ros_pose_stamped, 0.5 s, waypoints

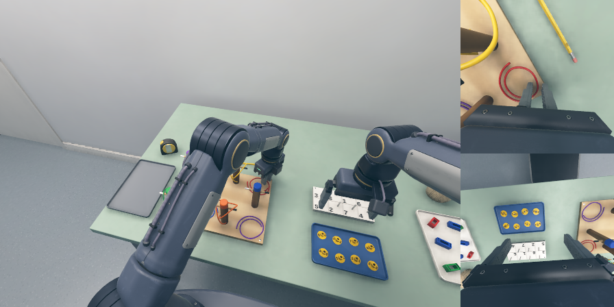R 399 -198 1009, 0 0 -100, 0 100 0, 110. L 584 9 827, 0 0 -100, 83 -56 0, 18. Base. Head 14 46. Camera 51 19 1505, 67 17 -72, 24 -97 0
right_pose: {position: {x: 0.3992, y: -0.1981, z: 1.0089}, orientation: {x: 0.000, y: -1.000, z: 0.000, w: 0.001}}
right_gripper: {position: 0.1100}
left_pose: {position: {x: 0.5836, y: 0.0089, z: 0.8270}, orientation: {x: -0.883, y: -0.469, z: 0.001, w: 0.001}}
left_gripper: {position: 0.0185}
base: {forward: 0.0000, left: 0.0000, turn_left: 0.000}
head: {pan: 0.245, tilt: 0.802}

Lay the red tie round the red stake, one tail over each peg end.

right_pose: {position: {x: 0.3989, y: -0.1982, z: 1.0092}, orientation: {x: 0.000, y: -1.000, z: 0.000, w: 0.000}}
left_pose: {position: {x: 0.5839, y: 0.0090, z: 0.8287}, orientation: {x: -0.883, y: -0.469, z: 0.000, w: 0.001}}
left_gripper: {position: 0.0000}
base: {forward: 0.0001, left: 0.0000, turn_left: 0.000}
